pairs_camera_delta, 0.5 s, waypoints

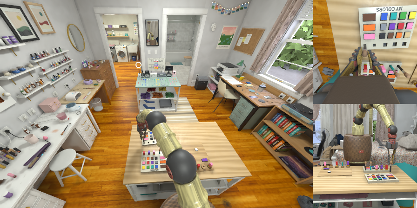R -140 349 1105, 1 79 61, 99 -8 10, 19. Base. Camera 1091, 0 -79 -61

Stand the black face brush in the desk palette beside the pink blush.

position x=-1 y=+21 z=+13 rotation rx=+0.2 ry=-0.1 rz=+0.1 grip=-8 | base forward=+0 left=+0 turn_left=+0.0
